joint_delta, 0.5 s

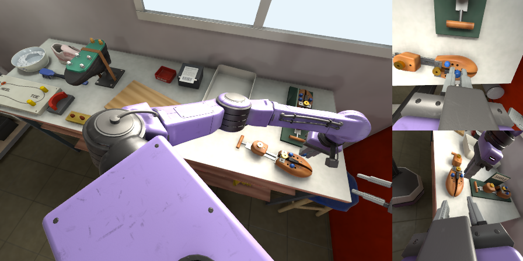R joints 84 48 69 61 135 85 7, 571 -236 135, -8 83 -56, 72 44 54, 45. L joints 70 -7 104 46 -82 -107 105, 569 -64 96, 0 0 -100, 35 -94 0, 15. Torso joints 824. Base. Head 48 61. Camera 93 48 701, 32 36 -88, 75 -66 0

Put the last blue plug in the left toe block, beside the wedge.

R500500500501500500500500 L483482476452476557459485 B500500500 E500500
